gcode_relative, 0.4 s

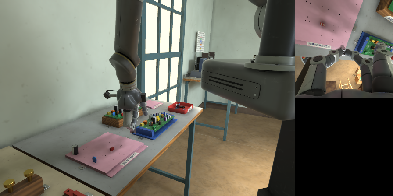R 407 309 101, 24 -14 -96, 83 -48 28, 3, tips 0 -15 175, 30 103 173, 0 12 177, -30 95 176. Base. Camera -321 455 419, 93 -26 -26, -27 -96 1

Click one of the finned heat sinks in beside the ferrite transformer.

G91 G1 X42.2 Y-48.2 Z3.5 A0.4 B0.5 C19.5 S0.0
